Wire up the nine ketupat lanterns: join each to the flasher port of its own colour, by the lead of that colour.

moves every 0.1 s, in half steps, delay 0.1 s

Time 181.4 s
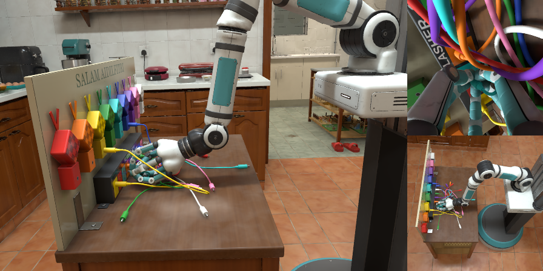C517 R449587455409541501512528405006t500490645i509497643m506509644r494511645l486496643e534463460

R492496502
R493498504
R495498504498500501500
R494498502
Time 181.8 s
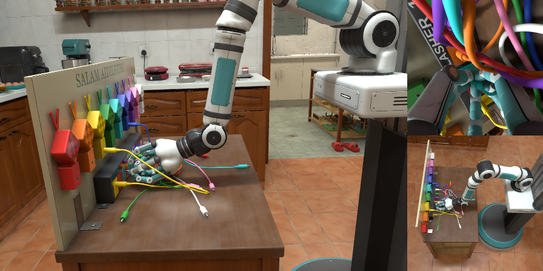C517 R447587455409541501512529405006t500490645i509497643m506509644r494511645l486496643e534464461

R492498500
R492498500
R492498502
R490496501
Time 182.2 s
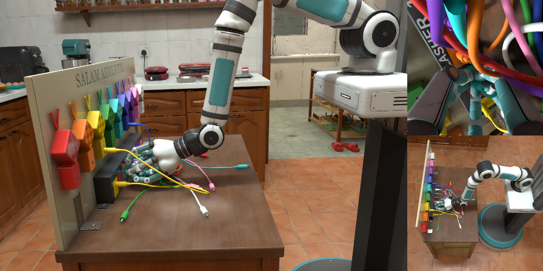C517 R446587455409541501512528405005t500490645i509497643m506509644r494511645l486496643e534464461

R488496502
hold
hold
hold
